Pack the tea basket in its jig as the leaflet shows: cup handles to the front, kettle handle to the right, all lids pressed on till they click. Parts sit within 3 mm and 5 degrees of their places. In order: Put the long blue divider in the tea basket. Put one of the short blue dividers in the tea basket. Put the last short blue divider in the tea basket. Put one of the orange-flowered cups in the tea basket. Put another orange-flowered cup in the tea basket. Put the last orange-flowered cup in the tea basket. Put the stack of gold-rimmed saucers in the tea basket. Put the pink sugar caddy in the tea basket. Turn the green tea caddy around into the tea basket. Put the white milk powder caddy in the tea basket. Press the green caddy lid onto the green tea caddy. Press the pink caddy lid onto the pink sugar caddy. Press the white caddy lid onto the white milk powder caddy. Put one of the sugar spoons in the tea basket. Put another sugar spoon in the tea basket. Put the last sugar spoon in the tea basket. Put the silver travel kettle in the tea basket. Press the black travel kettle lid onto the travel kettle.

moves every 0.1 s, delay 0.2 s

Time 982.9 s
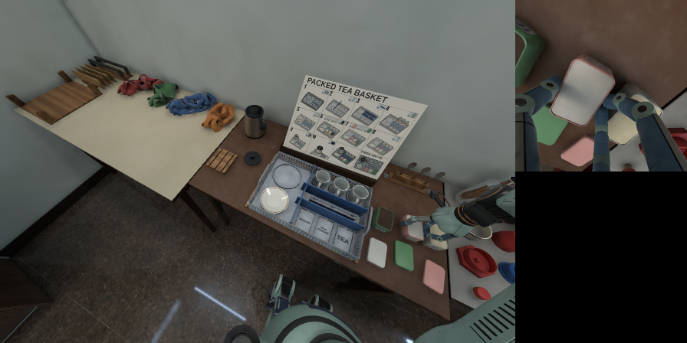C558 R655665288500600500593500465039t500439649i509506647m492506647e603541255 E528558

Rt500511501i499496500m499496500
Rt500511500i499494499m500495499
Ri498493498m501494498
Rm502493497
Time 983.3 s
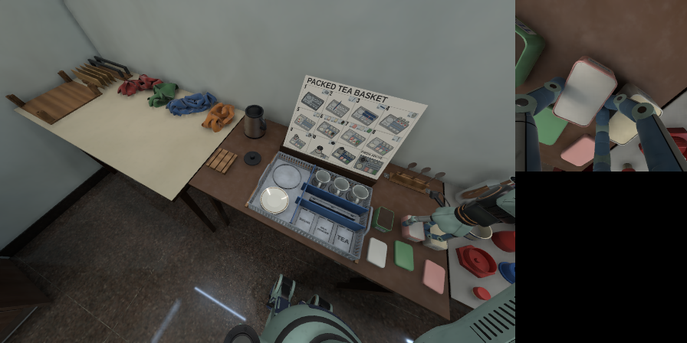C558 R655665288500600500593500465038t500442649i509507648m491507647e603541255 E528558

hold
hold
R499490500
R497478500
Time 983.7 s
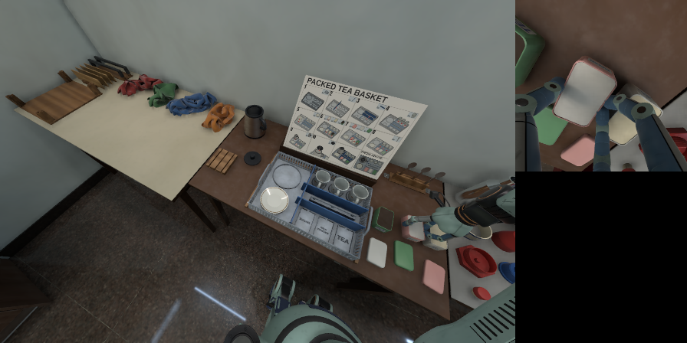C558 R655665288500600500593500465037t500442649i508507647m492507647e603541255 E528558

R491466500500501500500
R483458501
R472459502500501500500
R462465503
